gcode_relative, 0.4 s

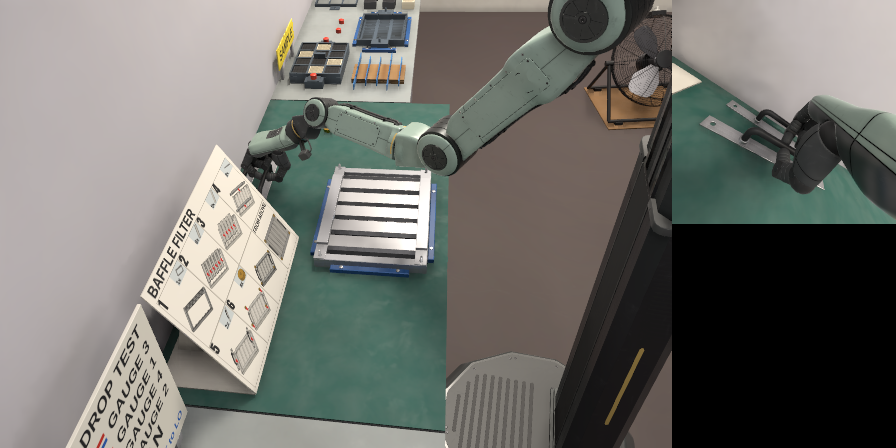R 765 -203 26, 21 1 -98, 98 6 21, 0, tips 23 41 128, 25 66 130, 8 52 86, -13 49 76. Base. Camera 197 909 976, 24 -70 -67, -96 -27 -6

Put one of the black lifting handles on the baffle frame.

G91 G1 X-4.9 Y-1.8 Z20.6 A0.0 B0.0 C-1.3 S0.0
M100 (thumb) -0.7 1.3 0.3
M100 (index) -0.5 -1.0 1.1
M100 (middle) 0.1 0.6 -6.2
M100 (ring) 0.0 1.1 -4.7
